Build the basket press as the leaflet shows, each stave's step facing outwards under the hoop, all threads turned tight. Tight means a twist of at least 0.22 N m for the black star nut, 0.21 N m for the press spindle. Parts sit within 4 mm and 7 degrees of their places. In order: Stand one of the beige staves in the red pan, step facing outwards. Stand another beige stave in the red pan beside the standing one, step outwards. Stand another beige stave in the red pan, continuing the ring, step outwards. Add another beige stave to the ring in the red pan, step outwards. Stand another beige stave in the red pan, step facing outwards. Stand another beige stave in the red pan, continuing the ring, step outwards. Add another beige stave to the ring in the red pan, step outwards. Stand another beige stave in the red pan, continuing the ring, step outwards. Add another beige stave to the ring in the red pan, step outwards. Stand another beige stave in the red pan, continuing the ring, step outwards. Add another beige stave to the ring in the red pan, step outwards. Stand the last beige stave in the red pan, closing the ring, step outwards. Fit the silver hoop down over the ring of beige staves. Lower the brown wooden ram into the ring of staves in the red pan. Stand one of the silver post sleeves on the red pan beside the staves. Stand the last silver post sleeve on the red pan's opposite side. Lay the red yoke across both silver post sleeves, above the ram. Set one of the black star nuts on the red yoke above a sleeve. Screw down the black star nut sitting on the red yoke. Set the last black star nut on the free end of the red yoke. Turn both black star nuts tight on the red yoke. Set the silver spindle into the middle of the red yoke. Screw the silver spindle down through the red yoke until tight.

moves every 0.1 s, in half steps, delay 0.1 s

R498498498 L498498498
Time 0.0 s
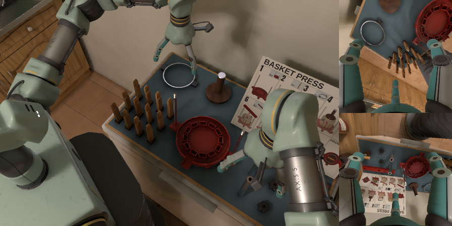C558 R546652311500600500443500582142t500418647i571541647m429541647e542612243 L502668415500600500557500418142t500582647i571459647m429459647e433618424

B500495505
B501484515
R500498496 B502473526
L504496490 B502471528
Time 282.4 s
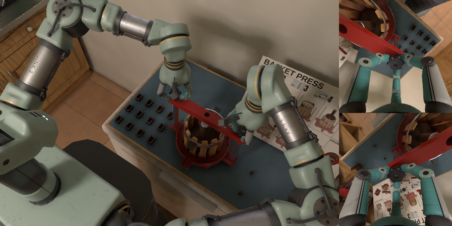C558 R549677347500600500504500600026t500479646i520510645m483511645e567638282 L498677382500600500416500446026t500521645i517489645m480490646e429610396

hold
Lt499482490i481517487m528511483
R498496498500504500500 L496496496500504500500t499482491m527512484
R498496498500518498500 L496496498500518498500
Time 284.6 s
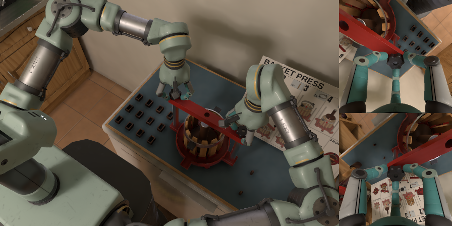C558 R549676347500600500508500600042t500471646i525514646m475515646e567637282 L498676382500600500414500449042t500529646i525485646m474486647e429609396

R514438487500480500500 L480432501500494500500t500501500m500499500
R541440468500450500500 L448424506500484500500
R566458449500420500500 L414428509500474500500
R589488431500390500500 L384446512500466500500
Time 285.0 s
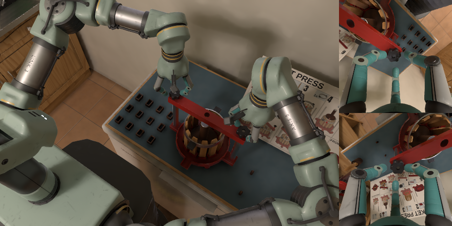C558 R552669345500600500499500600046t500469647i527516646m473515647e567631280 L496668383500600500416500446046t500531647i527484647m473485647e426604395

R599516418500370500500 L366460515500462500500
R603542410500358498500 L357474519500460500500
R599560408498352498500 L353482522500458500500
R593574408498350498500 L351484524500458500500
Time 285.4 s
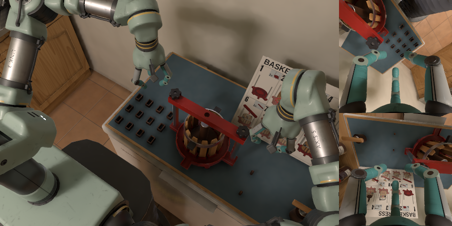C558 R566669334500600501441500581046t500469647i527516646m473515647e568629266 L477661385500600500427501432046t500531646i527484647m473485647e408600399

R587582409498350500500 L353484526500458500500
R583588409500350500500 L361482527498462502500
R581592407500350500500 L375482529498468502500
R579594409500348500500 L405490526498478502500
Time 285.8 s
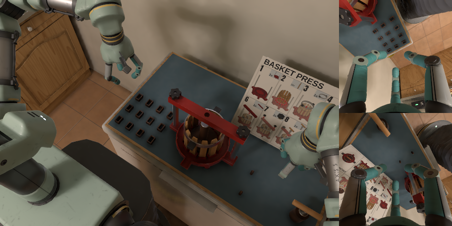C558 R582683318500600500400500505046t500469647i527516646m473515647e568636248 L453658390501600500446501416046t500531646i527484647m473485647e381600401

R577594411500352500500 L435498518500486500500
R571590417500366500500 L462504511
R565584426500388498500
R550568440500422498500
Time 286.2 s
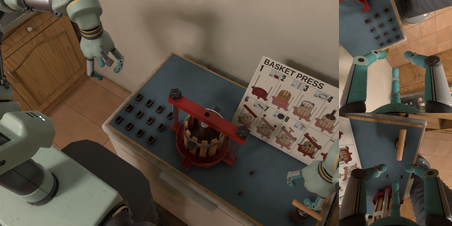C558 R594698305499600500424499435046t500469647i527516646m473515647e566641239 L443658393501600500453500412046t500531646i527484647m473485647e372602401

R532550459
R517528475500480498500
hold
hold
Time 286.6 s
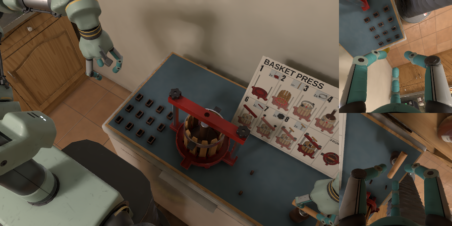C558 R600706299500600500443500418046t500469647i527516646m473515647e566643237 L443658393500600500453500412046t500531646i527484647m473485647e372602401

hold
hold
hold
hold
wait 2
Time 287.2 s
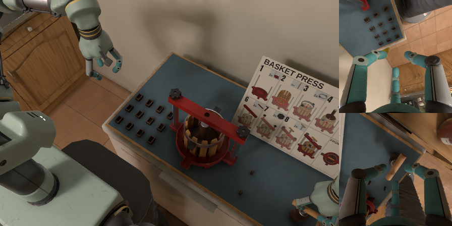C558 R600707298500600500443500418046t500469647i527516646m473515647e566644237 L443658393500600500453500412046t500531646i527484647m473485647e372602401

L496500500
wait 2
R494504496t500503499i498499500m503499499
R490512494t500506498i494496498m507496497
R488526492t500501500i499499500m501500500
R488536492t500498501m498501501
R490548494
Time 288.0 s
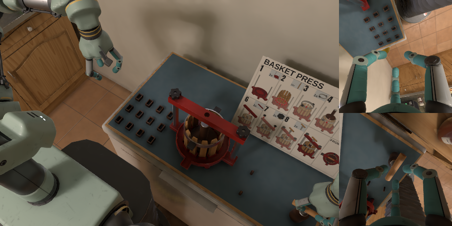C558 R600708298500600500443500418038t500473646i524514645m477513645e565644236 L443658393500600500453500412046t500531646i527484647m473485647e372602401

R494554498
R498546504
R502534508
R504518508
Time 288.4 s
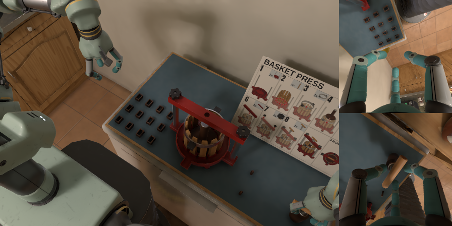C558 R599717298500600500443500418043t500470647i525515646m474515646e566647237 L443658393500600500453500412046t500531646i527484647m473485647e372602401

hold
hold
hold
R496496500
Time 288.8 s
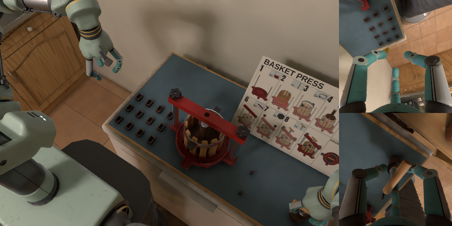C558 R600719299500600500443500418043t500470647i525515646m474515646e566647237 L442658393500600500453500412046t500531646i527484647m473485647e372602401

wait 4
R498494500
hold
hold
hold
R496496500
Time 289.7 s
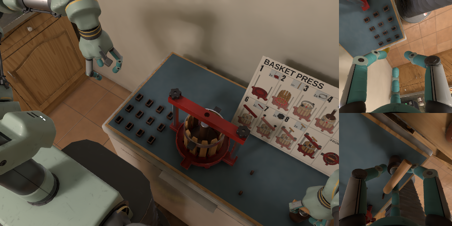C558 R600719299500600500443500418043t500470647i525515646m474515646e566647238 L443658393500600500453500412046t500531646i527484647m473485647e372602401

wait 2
Rt500505500i497498501m504498500
hold
Rt500506500i496498500m504497500
Rt500505500i495497500m504497500
Rt500505500i495497500m504497500
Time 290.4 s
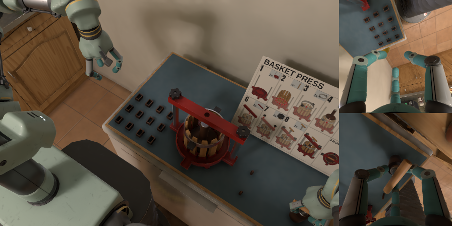C558 R600719299500600500443500418035t500475647i523513647m478513646e566647238 L443658393500600500453500412046t500531646i527484647m473485647e372602401

Rt500505500i495497500m504498500
Rt500505500i495497500m504498500
Rt500505500i495497500m504498500
Rt500505500i495497500m504498500
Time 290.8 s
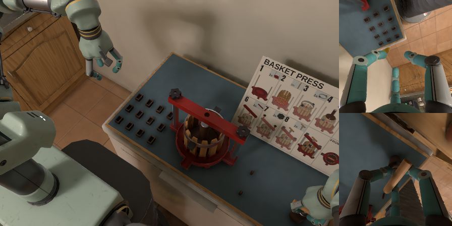C558 R600719299500600500443500418023t500482647i517510647m482510647e566647238 L443658393500600500453500412046t500531646i527484647m473485647e372602401

Rt500505500i495497500m504497500
Rt500500499i495497500m505497500
Rt500500499i499499499m505497500
Rt500502499i497498498m502499499
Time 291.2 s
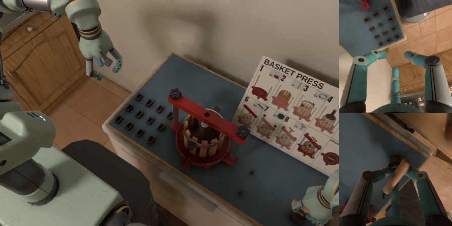C558 R600719299500600500443500418016t500485647i513508648m486508647e566647238 L442658393500600500453500412046t500531646i527484647m473485647e372602401

Rt500511496i488493493m510494494
Rt500519491i478488486m519489487
Rt500524487i472484480m526484481
R498488500t500522487i472483479m526484480
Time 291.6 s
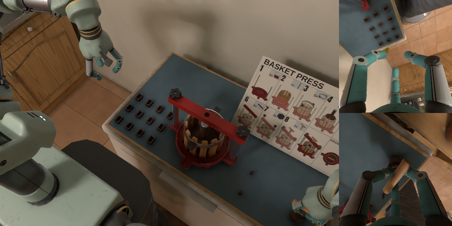C558 R600719299500600500443500418013t500486647i513508647m487508647e566647238 L443658393500600500453500412046t500531646i527484647m473485647e372602401

R496476500
R498448500
R498414500m527484480
R494380500500492500500e498462502
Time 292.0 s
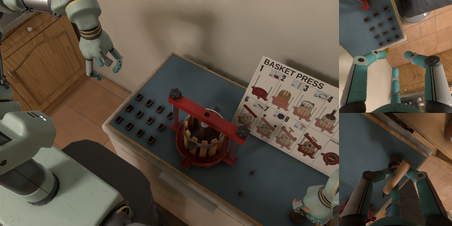C558 R600717299500600500443500418013t500487646i513508647m487508647e566646237 L443658393500600500453500412046t500531646i527484647m473485647e372602401

R486350505500478500500
R467340517500450500500
R437344532500412500500
R408360549500382500500
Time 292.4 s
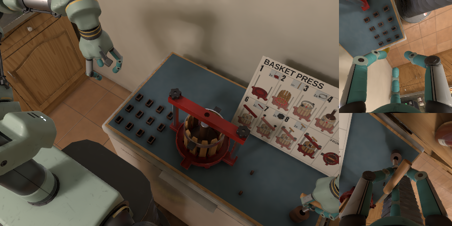C558 R598697300500600500452500412013t500487646i513508647m487508647e565641237 L443658393500600500453500412046t500531646i527484647m473485647e372602401

R384382562500362500500
R369402571500352502500
R359420577498350502500
R353430582498348500500
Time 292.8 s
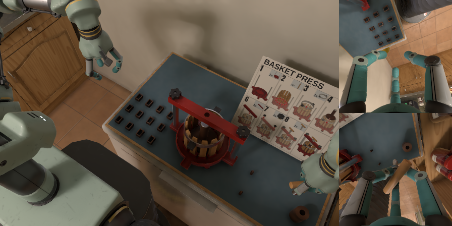C558 R583678308501600500516500401013t500487646i513508647m487508647e565632241 L442658393500600500453500412046t500531646i527484647m473485647e372602401

R351440584500348500500e497432584
R351444588500348502500e492428594
R351446592500350502500
R356446599500350502500
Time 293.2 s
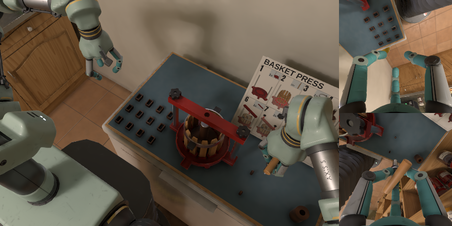C558 R559667323501600500588499452013t500487646i513508647m487508647e565619256 L443658393500600500453500412046t500531646i527484647m473485647e372602401

R362448607500350502500
R372450617500350502500
R385452628500350502500
R399454632500362502500
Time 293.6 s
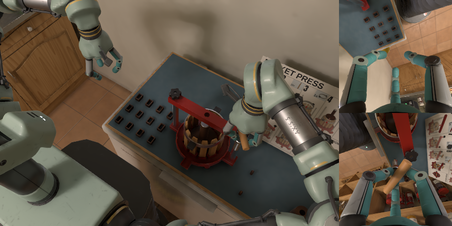C558 R540660338500600499598500520013t500487646i513508647m487508647e561611272 L442658393500600500453500412046t500531646i527484647m473485647e372602401

R417460631502384502500
R434472611502418502500
R453486582502450500500
R472496551
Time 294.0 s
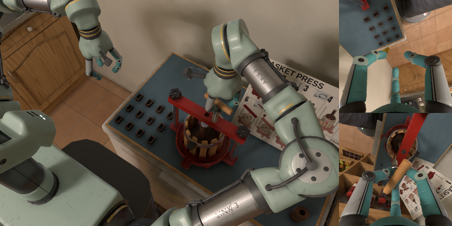C558 R527654358500600499566501575013t500487646i513508647m487508647e552603293 L442658394500600500453500412046t500531646i527484647m473485647e372602401

hold
hold
hold
hold
